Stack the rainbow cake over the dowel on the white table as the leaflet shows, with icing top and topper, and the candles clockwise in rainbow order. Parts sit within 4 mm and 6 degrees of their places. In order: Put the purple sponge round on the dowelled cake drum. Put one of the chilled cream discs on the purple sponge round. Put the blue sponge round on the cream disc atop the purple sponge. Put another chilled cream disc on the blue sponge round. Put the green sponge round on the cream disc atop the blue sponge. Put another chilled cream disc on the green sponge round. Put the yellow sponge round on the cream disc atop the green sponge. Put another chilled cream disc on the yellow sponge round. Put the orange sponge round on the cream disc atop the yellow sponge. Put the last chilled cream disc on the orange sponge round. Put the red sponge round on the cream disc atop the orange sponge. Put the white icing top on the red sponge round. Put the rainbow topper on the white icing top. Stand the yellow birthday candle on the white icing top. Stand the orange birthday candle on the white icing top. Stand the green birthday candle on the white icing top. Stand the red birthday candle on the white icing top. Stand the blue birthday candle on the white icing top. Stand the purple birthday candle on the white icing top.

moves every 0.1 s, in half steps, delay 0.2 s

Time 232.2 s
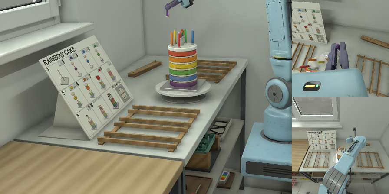C518 R525553698411545509504487599008e616523630

R553516400493494502500
R544534408489492500500
R533552416488492498500
R520566433488492493500
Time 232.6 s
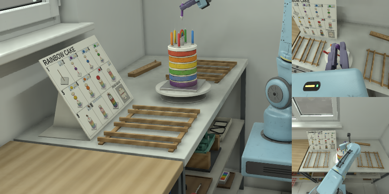C518 R535557677410544503499492600008e629523612

R510572450488494491500
R499566472493494491500
R498554482496496492500
R499530496
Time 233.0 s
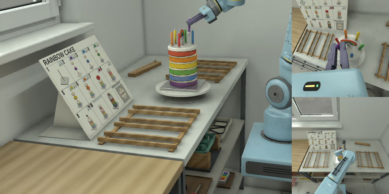C518 R537570668413548496495499600008e632524609

hold
hold
hold
R499506502
R499514502
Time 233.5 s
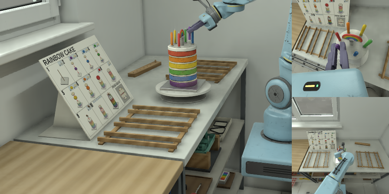C518 R537574667413550496495500600008e631524609

R499516502
R500514500
R498514499
R500514500
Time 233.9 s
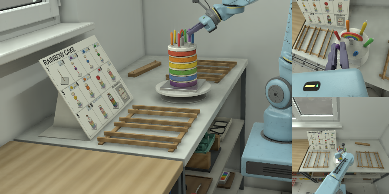C518 R537577667414550495495500600008e631524611

R500510500
R500506500500500500507
hold
hold
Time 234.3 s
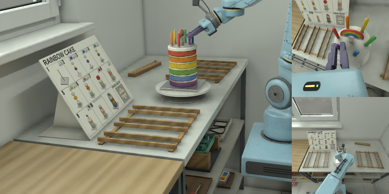C518 R537579667414550496495500600008e630524611

hold
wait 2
R508496503
R517490506e500502487
R528484506
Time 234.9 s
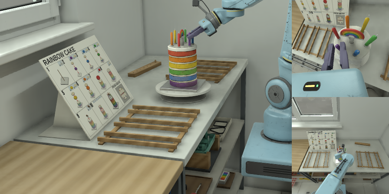C518 R538579668414550495494500600015e630524611

R535478504
R544460503
R550442503
R554434503
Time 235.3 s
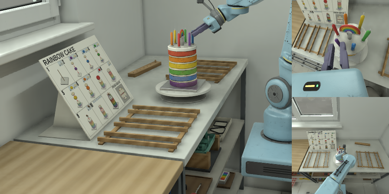C518 R544575668413550495494500600015e633525606

R554434503
R550438503
R544444503
R533458503
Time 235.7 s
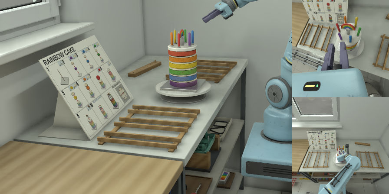C518 R556561669413550495494499600015e639527599

R523470502
R512484502
hold
R500500500
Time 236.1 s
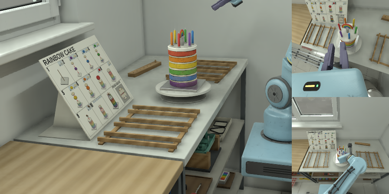C518 R562552669413550495494500600015e641528597

hold
R500500500500500500540
R500500500500500500540
R500500500500500500540
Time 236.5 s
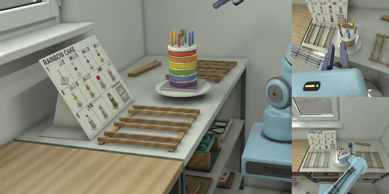C518 R563552669413550495494500600016e641528597

R500500500500500500540
R500500500500500500534
hold
hold
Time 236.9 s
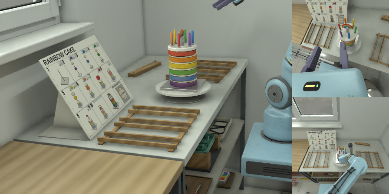C518 R563552669413550495494500600071e641528597

hold
hold
hold
hold
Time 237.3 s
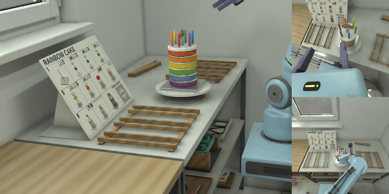C518 R563552669413550495494500600072e641528597

hold
hold
hold
hold
